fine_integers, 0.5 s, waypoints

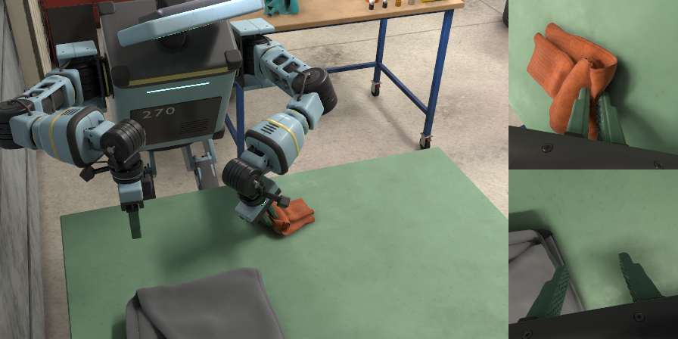R 598 -194 164, 9 -1 -100, -99 6 -9, 61. L 527 146 34, -23 41 -88, 42 -77 -47, 10. Base. Camera 1702 -267 1091, -77 24 -59, 30 95 0
59777,-19443,16388,-21050,22458,-1060,6093,52709,14606,3393,-25774,-6597,1637,1014,0,0,0

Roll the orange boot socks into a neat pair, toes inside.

59761,-19410,16370,-21049,22456,-1056,6093,52941,14029,3392,-25753,-6720,1640,680,-5,3,0
